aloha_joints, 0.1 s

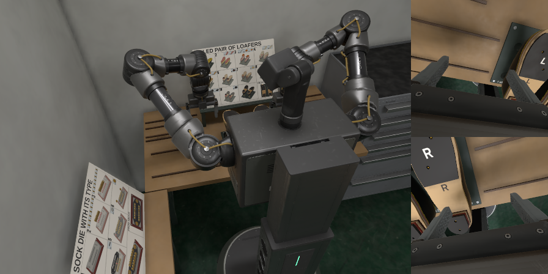R joints 120 22 -103 136 -68 18 26, 371 -143 208, 0 0 -100, -2 -100 0, 110. L joints 122 31 -112 122 -72 20 -2, 451 212 216, 0 0 -100, -2 -100 0, 110. Torso joints 660. Base. Camera -546 327 1057, 71 -8 -70, -19 -98 -7
[2.130, 0.542, -1.960, 2.127, -1.249, 0.358, -0.041, 1.00, 2.100, 0.377, -1.804, 2.374, -1.194, 0.320, 0.447, 1.00, 0.660, 0.000, 0.000, 0.000]

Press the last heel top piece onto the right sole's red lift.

[2.131, 0.541, -1.960, 2.126, -1.250, 0.359, -0.042, 1.00, 2.112, 0.502, -1.872, 2.279, -1.245, 0.337, 0.208, 1.00, 0.660, 0.000, 0.000, 0.000]
